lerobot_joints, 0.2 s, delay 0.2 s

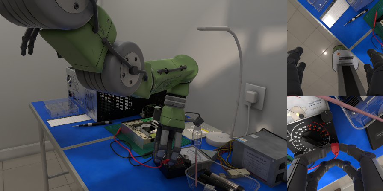R joints 18 -24 59 52 130 134 -89, 346 -283 57, -31 10 -95, -89 -38 25, 10, tips 19 -12 145, 18 13 145, -18 5 145, -18 -5 145. L joints -1 -16 96 35 113 156 -156, 498 190 312, 0 0 -100, 0 -100 0, 126, tips 18 74 147, 18 -74 147, -18 -74 147, -18 74 147. Torso joints 733. Camera -286 -393 428, 93 25 -28, 27 -96 2
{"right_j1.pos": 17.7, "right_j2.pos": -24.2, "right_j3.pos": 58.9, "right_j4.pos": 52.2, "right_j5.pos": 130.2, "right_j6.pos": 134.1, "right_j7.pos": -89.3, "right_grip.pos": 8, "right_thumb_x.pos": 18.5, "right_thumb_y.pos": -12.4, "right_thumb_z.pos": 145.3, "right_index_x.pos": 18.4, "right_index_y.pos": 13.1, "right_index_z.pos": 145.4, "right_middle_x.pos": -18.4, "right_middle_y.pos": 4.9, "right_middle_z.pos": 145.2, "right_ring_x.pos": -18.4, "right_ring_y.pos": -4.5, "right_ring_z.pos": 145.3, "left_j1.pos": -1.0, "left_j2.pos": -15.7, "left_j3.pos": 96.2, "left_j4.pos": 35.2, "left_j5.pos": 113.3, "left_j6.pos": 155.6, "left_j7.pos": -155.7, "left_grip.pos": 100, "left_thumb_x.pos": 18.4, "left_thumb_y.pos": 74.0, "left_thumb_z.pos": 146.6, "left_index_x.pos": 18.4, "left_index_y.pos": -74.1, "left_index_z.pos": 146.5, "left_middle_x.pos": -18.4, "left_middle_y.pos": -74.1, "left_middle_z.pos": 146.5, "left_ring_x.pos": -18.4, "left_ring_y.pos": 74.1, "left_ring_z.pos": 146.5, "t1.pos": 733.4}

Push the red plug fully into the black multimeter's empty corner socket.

{"right_j1.pos": 26.0, "right_j2.pos": -31.9, "right_j3.pos": 57.7, "right_j4.pos": 63.4, "right_j5.pos": 143.6, "right_j6.pos": 125.9, "right_j7.pos": -93.1, "right_grip.pos": 0, "right_thumb_x.pos": 18.4, "right_thumb_y.pos": 11.6, "right_thumb_z.pos": 132.2, "right_index_x.pos": 18.4, "right_index_y.pos": -21.4, "right_index_z.pos": 125.0, "right_middle_x.pos": -18.4, "right_middle_y.pos": -27.8, "right_middle_z.pos": 121.7, "right_ring_x.pos": -18.4, "right_ring_y.pos": 28.1, "right_ring_z.pos": 121.8, "left_j1.pos": -1.0, "left_j2.pos": -15.6, "left_j3.pos": 96.1, "left_j4.pos": 35.2, "left_j5.pos": 113.3, "left_j6.pos": 155.6, "left_j7.pos": -155.6, "left_grip.pos": 100, "left_thumb_x.pos": 18.4, "left_thumb_y.pos": 74.0, "left_thumb_z.pos": 146.6, "left_index_x.pos": 18.4, "left_index_y.pos": -74.1, "left_index_z.pos": 146.5, "left_middle_x.pos": -18.4, "left_middle_y.pos": -74.1, "left_middle_z.pos": 146.5, "left_ring_x.pos": -18.4, "left_ring_y.pos": 74.1, "left_ring_z.pos": 146.5, "t1.pos": 733.4}
